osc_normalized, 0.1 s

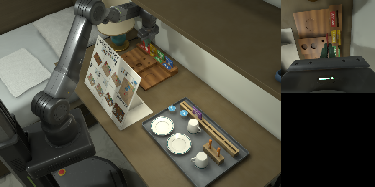R 644 348 130, -5 20 -98, 98 20 -1, 3. Base. Camera 187 -904 1126, 20 66 -72, 92 -38 -10

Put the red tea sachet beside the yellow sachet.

[0.029, 0.134, -0.008, 0.000, 0.000, 0.000, 0.99, 0.000, 0.000, 0.000]
